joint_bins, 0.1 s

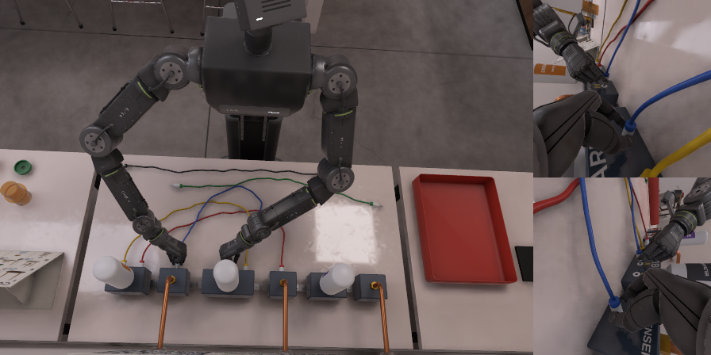R joints 34 51 -82 77 -21 12 17, 478 -239 40, 62 0 -78, 0 100 0, 5, tips 14 27 105, 13 50 106, 6 38 53, -9 36 47, -18 35 43. L joints 32 14 -78 72 13 -22 -22, 477 -63 42, 60 2 -80, -2 100 1, 5, tips 13 -26 105, 13 -50 105, 6 -38 52, -9 -36 47, -18 -35 43. Torso joints 870. Base. Camera 723 -6 1381, -40 4 -92, -3 100 6

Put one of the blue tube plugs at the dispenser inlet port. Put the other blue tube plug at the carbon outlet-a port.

128 128 128 127 128 129 128 0 128 130 127 129 126 127 128 128 128 128 128 128 128 128 128 128 128 128 128 128 128 128 0 129 127 128 129 130 127 128 128 128 128 128 128 128 128 128 128 128 128 128
